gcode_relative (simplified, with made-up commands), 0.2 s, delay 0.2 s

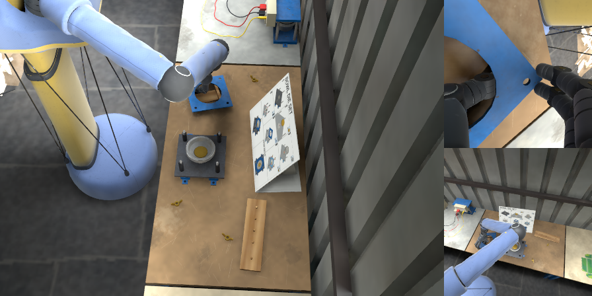R 539 -114 40, -41 26 -87, -74 46 49, 41, tips 0 -28 174, 15 34 177, -15 35 178. Base. Camera 677 -1592 1811, 0 54 -84, 100 -1 -1

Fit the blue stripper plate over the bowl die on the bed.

G91 G1 X0.2 Y-9.2 Z37.5 A0.4 B0.2 C-0.4 S11.1
